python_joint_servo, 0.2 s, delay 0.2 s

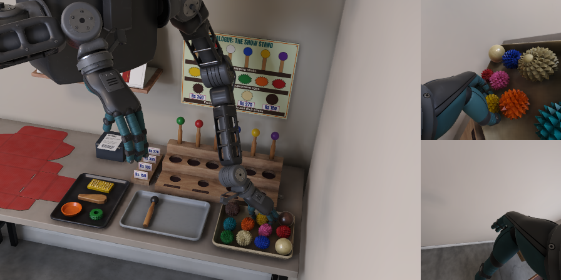R joints 94 68 -76 139 -110 89 -110, 422 -201 668, 0 0 -100, 100 0 0, 96, tips 15 -12 123, 21 106 124, 4 106 125, -13 107 122. L joints -6 38 -46 67 150 46 -91, 299 446 27, -13 36 -92, -94 -35 0, 44, tips 16 -21 125, 21 -79 125, 4 -80 125, -10 -40 66. Torso joints 660. Base. Camera 1091 -641 1170, -60 60 -53, 68 73 7
right.servo_j([1.640, 1.180, -1.320, 2.432, -1.925, 1.546, -1.912])
right.gripper.move(0.096)
right.move_thumb(0.015, -0.012, 0.123)
right.move_index(0.021, 0.106, 0.124)
right.move_middle(0.004, 0.106, 0.125)
right.move_ring(-0.013, 0.107, 0.122)
left.servo_j([-0.101, 0.662, -0.808, 1.172, 2.620, 0.810, -1.591])
left.gripper.move(0.044)
left.move_thumb(0.016, -0.021, 0.125)
left.move_index(0.021, -0.079, 0.125)
left.move_middle(0.004, -0.080, 0.125)
left.move_ring(-0.010, -0.040, 0.066)
torso.move(0.660)
base.move(0.000, 0.000, 0.000)

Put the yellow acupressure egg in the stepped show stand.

left.gripper.move(0.025)
left.move_thumb(0.017, -0.025, 0.124)
left.move_index(0.021, -0.073, 0.126)
left.move_middle(0.004, -0.075, 0.125)
